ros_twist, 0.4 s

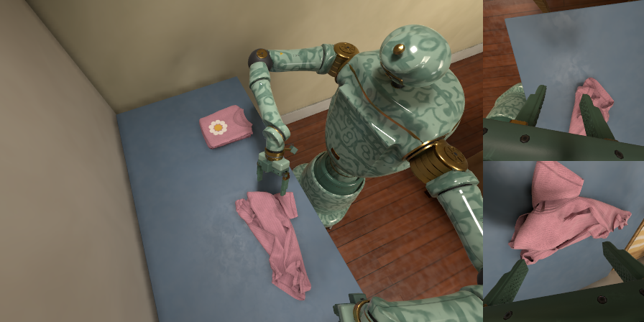R 502 43 161, 25 50 -83, -36 85 40, 110. L 478 483 190, -1 0 -100, 94 -33 -1, 50. Base. Camera 711 296 971, -16 -43 -89, -92 39 -2

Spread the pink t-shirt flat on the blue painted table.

right_twist: {linear: {x: -0.082, y: -0.074, z: -0.048}, angular: {x: -0.41, y: 0.62, z: -0.61}}
right_gripper: {position: 0.110}
left_twist: {linear: {x: 0.000, y: 0.000, z: 0.000}, angular: {x: 0.00, y: 0.00, z: 0.00}}
left_gripper: {position: 0.050}
cmd_vel: {linear: {x: 0.000, y: 0.000}, angular: {z: 0.000}}
